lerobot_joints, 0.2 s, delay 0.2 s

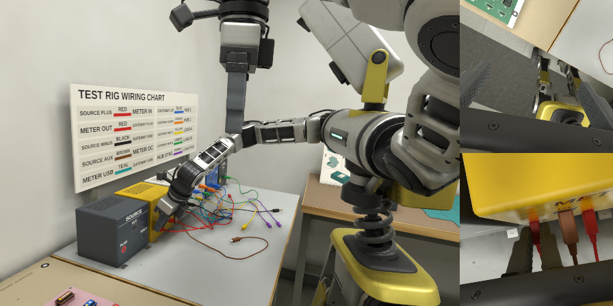R joints 80 21 -104 81 53 -68 89, 571 -108 55, 46 -13 -88, -27 -96 0, 11. L joints 139 54 -101 106 -54 110 -125, 344 242 423, 0 0 -100, 0 -100 0, 110. Torso joints 481. Base. Camera 329 635 453, 5 -98 -20, -100 -7 6
{"right_j1.pos": 80.3, "right_j2.pos": 21.3, "right_j3.pos": -104.0, "right_j4.pos": 81.2, "right_j5.pos": 53.0, "right_j6.pos": -68.0, "right_j7.pos": 88.6, "right_grip.pos": 10, "left_j1.pos": 138.5, "left_j2.pos": 54.3, "left_j3.pos": -100.7, "left_j4.pos": 106.1, "left_j5.pos": -54.2, "left_j6.pos": 109.6, "left_j7.pos": -124.6, "left_grip.pos": 100, "t1.pos": 480.5, "forward.pos": 0.0, "left.pos": 0.0, "turn_left.pos": 0.0}

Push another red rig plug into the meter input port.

{"right_j1.pos": 80.3, "right_j2.pos": 21.3, "right_j3.pos": -104.0, "right_j4.pos": 81.1, "right_j5.pos": 52.9, "right_j6.pos": -67.9, "right_j7.pos": 88.6, "right_grip.pos": 24, "left_j1.pos": 138.6, "left_j2.pos": 54.3, "left_j3.pos": -100.7, "left_j4.pos": 106.1, "left_j5.pos": -54.2, "left_j6.pos": 109.6, "left_j7.pos": -124.6, "left_grip.pos": 100, "t1.pos": 480.6, "forward.pos": -0.1, "left.pos": 0.0, "turn_left.pos": 0.0}
